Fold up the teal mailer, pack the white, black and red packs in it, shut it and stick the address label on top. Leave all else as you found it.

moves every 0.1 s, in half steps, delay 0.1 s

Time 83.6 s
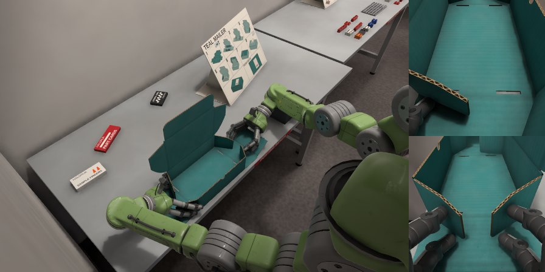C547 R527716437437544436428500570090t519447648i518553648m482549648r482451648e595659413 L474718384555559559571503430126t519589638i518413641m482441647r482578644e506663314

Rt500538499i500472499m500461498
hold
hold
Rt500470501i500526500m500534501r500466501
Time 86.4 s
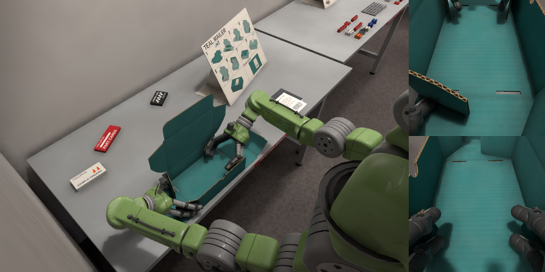C547 R508715418443559442428500570078t518452647i518547647m482548647r482452647e592663396 L473718384555559559571503430126t519589638i518413641m482441647r482578644e506663315

Ri500502500
hold
Rt500498500
hold
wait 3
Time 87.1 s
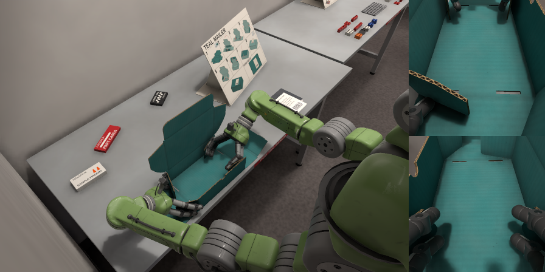C547 R509715418443559442428500570080t518451647i518547647m482548647r482452647e592663396 L473718384555559559571503430126t519589638i518413641m482441647r482578644e506663315

R500500500
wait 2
R524500525496500502500 L508520498
R549500550494500506500i500502500m500501500r500499500
R561498565492500509500t500498500i500504500m500503500r500497500 L508518498
R561498565490500508500t500497500i500505500m500504500r500496500
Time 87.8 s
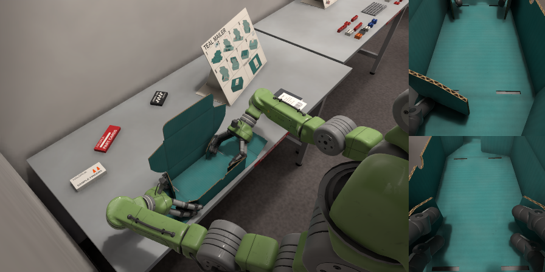C547 R517715426441554440429500570081t518451647i518548647m482549647r482451647e594662401 L474718384555559559571503430126t519589638i518413641m482441647r482578644e506663315

R559494563494500506500t500497500
R555492556496500502500
R535492534
hold
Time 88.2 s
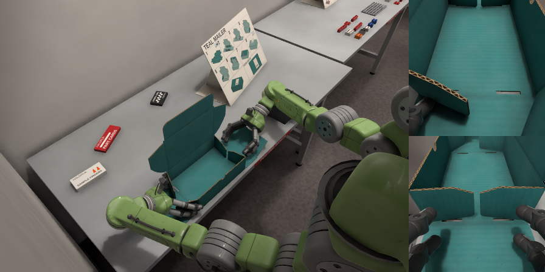C547 R527713437439550438429500570088t518448647i518552647m482552647r482448647e596659409 L474718384555559559571503430126t519589638i518413641m482441647r482578644e506663314

hold
R498500499
hold
hold
